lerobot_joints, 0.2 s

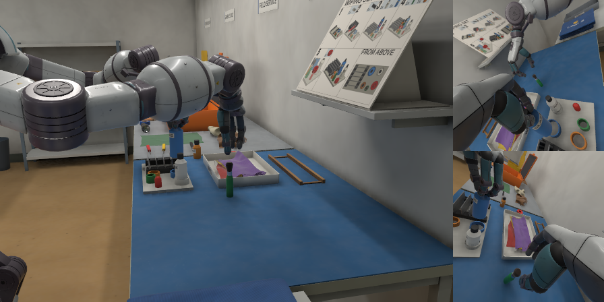R joints 102 29 -69 74 89 -65 -28, 873 -29 163, 0 1 -100, 39 92 1, 49, tips 21 23 153, 30 93 155, 6 93 154. L joints 84 55 -51 120 63 -69 17, 695 168 201, 9 0 -100, -78 62 -7, 8, tips 22 -44 152, 30 -70 153, 5 -75 155. Torso joints 419. Base. Camera 765 -1241 455, 7 97 -25, 100 -8 -2
{"right_j1.pos": 102.4, "right_j2.pos": 28.6, "right_j3.pos": -68.9, "right_j4.pos": 74.4, "right_j5.pos": 89.3, "right_j6.pos": -64.9, "right_j7.pos": -27.9, "right_grip.pos": 42, "right_thumb_x.pos": 21.0, "right_thumb_y.pos": 23.0, "right_thumb_z.pos": 153.2, "right_index_x.pos": 30.1, "right_index_y.pos": 92.7, "right_index_z.pos": 154.7, "right_middle_x.pos": 6.1, "right_middle_y.pos": 93.1, "right_middle_z.pos": 154.3, "left_j1.pos": 84.2, "left_j2.pos": 55.3, "left_j3.pos": -51.0, "left_j4.pos": 119.8, "left_j5.pos": 62.9, "left_j6.pos": -68.9, "left_j7.pos": 17.0, "left_grip.pos": 7, "left_thumb_x.pos": 21.7, "left_thumb_y.pos": -44.4, "left_thumb_z.pos": 152.1, "left_index_x.pos": 30.2, "left_index_y.pos": -70.4, "left_index_z.pos": 153.0, "left_middle_x.pos": 5.1, "left_middle_y.pos": -75.4, "left_middle_z.pos": 154.7, "t1.pos": 419.5, "forward.pos": 0.0, "left.pos": 0.0, "turn_left.pos": 0.0}

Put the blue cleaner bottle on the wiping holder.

{"right_j1.pos": 102.4, "right_j2.pos": 28.7, "right_j3.pos": -68.9, "right_j4.pos": 74.5, "right_j5.pos": 89.3, "right_j6.pos": -64.8, "right_j7.pos": -27.9, "right_grip.pos": 41, "right_thumb_x.pos": 21.1, "right_thumb_y.pos": 23.3, "right_thumb_z.pos": 153.3, "right_index_x.pos": 30.1, "right_index_y.pos": 92.5, "right_index_z.pos": 154.6, "right_middle_x.pos": 6.1, "right_middle_y.pos": 92.9, "right_middle_z.pos": 154.2, "left_j1.pos": 83.5, "left_j2.pos": 54.1, "left_j3.pos": -51.7, "left_j4.pos": 119.2, "left_j5.pos": 61.1, "left_j6.pos": -68.2, "left_j7.pos": 17.3, "left_grip.pos": 0, "left_thumb_x.pos": 22.5, "left_thumb_y.pos": -63.0, "left_thumb_z.pos": 145.4, "left_index_x.pos": 29.6, "left_index_y.pos": -62.8, "left_index_z.pos": 150.1, "left_middle_x.pos": 6.3, "left_middle_y.pos": -63.6, "left_middle_z.pos": 149.0, "t1.pos": 419.5, "forward.pos": 0.0, "left.pos": 0.0, "turn_left.pos": 0.0}
